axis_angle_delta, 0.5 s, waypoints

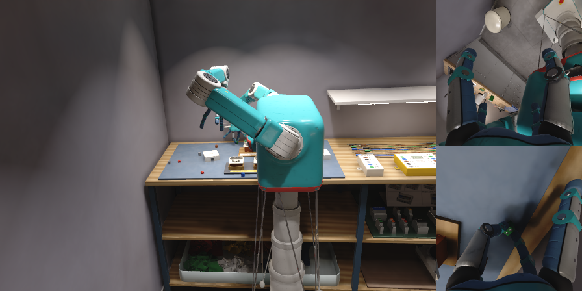R 276 -771 36, -1 0 -100, -43 -90 0, 8, tips 0 -10 124, 96 0 108, 0 11 125, -96 0 109. L 271 60 426, 1 50 -87, -1 -87 -50, 126, tips 0 73 123, 73 0 123, 0 -73 123, -73 0 123. Base. Camera 98 1368 864, 13 -92 -37, -99 -11 -7

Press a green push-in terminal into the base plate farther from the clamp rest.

right position: 0.0 1.8 5.3; rotation: 0.01 0.02 -1.00 5.5; gripper: 0.0; thumb: 0.0 3.5 -3.6; index: -0.8 0.0 0.7; middle: 0.0 -4.4 -5.6; ring: 0.8 0.0 0.7
left position: 0.0 0.0 0.0
base: 0.0 0.0 0.0
